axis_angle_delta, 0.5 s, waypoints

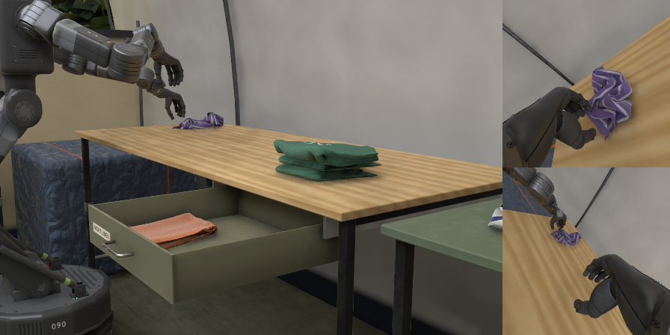R 478 -144 989, 15 9 -98, 85 50 17, 50, tips 15 14 124, 21 79 125, 4 80 125, -13 80 121, -28 82 109. L 685 207 837, 22 2 -98, -97 -9 -22, 33, tips 13 -22 124, 24 -71 127, 3 -69 126, -12 -69 122, -29 -72 110. Base. Camera -432 -2130 1062, 53 83 -18, 84 -54 0

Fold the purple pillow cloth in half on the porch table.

right position: 0.0 0.0 0.0; gripper: 5.0; thumb: 0.0 0.0 0.0; index: 0.0 0.0 0.0; middle: 0.0 -0.1 0.0; ring: 0.0 0.0 0.0; little: 0.0 0.0 0.0
left position: 1.3 -0.6 -1.2; rotation: 0.06 -0.97 -0.24 16.0; gripper: 4.1; thumb: 0.1 0.3 0.0; index: -0.3 -0.4 -0.2; middle: 0.1 -0.6 -0.1; ring: 0.0 -0.6 -0.1; little: 0.2 -0.5 -0.1
base: 0.0 0.0 0.0
